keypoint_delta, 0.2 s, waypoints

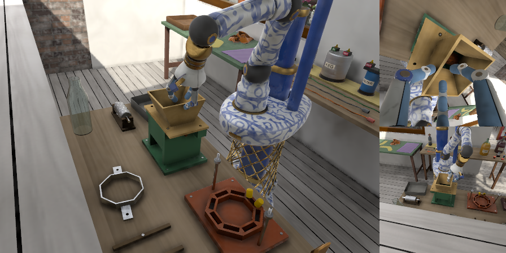R 6 416 785, -16 94 30, -46 -34 82, 33, tips 0 -24 147, 21 12 147, -21 12 146. Camera 663, 4 55 84, 100 -6 0

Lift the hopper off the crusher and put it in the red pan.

R500528500502502496498499503t500500500i500500500m499500500
